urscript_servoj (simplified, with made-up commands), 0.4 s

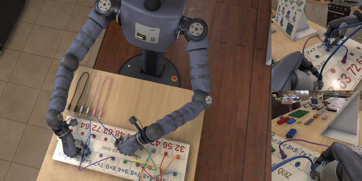R joints 71 20 -45 49 79 -63 12, 738 -100 66, -14 57 -81, 97 24 0, 0, tips 15 37 124, 17 58 125, 7 45 63, -11 43 56, -22 42 51. L joints 64 24 -49 77 73 -63 32, 651 22 65, -18 -56 -81, -95 31 0, 0, tips 14 -36 124, 16 -56 126, 7 -45 63, -10 -43 56, -22 -42 51. Torso joints 645. Base. Camera 842 189 1291, -35 -13 -93, -31 95 -1
right: servoj([1.2451, 0.3440, -0.7875, 0.8613, 1.3874, -1.1081, 0.2151])
right: rq_move(255)
right: set_thumb([0.015, 0.037, 0.124])
right: set_index([0.017, 0.058, 0.125])
right: set_middle([0.007, 0.045, 0.063])
right: set_ring([-0.011, 0.043, 0.056])
right: set_little([-0.022, 0.042, 0.051])
left: servoj([1.1217, 0.4197, -0.8632, 1.3506, 1.2765, -1.0983, 0.5650])
left: rq_move(255)
left: set_thumb([0.014, -0.036, 0.124])
left: set_index([0.016, -0.056, 0.126])
left: set_middle([0.007, -0.045, 0.063])
left: set_ring([-0.010, -0.043, 0.056])
left: set_little([-0.022, -0.042, 0.051])
set_torso([0.645])
set_base([0.000, 0.000, 0.0000])

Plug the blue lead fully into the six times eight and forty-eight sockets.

right: servoj([1.2375, 0.3403, -0.7878, 0.8520, 1.3861, -1.1022, 0.2058])
right: set_thumb([0.017, 0.054, 0.118])
right: set_index([0.019, 0.041, 0.119])
right: set_middle([0.007, 0.045, 0.064])
right: set_little([-0.022, 0.042, 0.052])
left: servoj([1.1120, 0.4182, -0.8654, 1.3438, 1.2735, -1.0897, 0.5580])
left: set_thumb([0.017, -0.055, 0.117])
left: set_index([0.019, -0.038, 0.119])
left: set_middle([0.006, -0.045, 0.064])
set_base([0.000, 0.000, -0.0003])
